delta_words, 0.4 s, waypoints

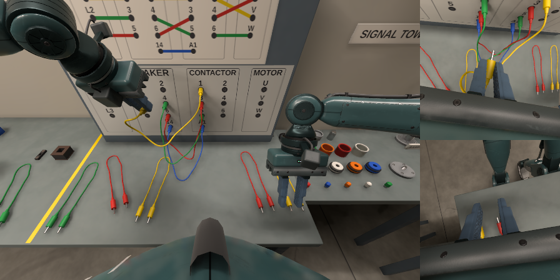R 185 373 185, 0 87 -49, -100 0 1, 26. L -158 221 346, 21 86 47, 97 -13 -20, 12. Base. Head 0 44. Camera 493, 0 69 72, 100 0 0

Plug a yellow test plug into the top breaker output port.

R right 0 L right 7 down 18 away 84 ccw 11 tipright 4 close 12
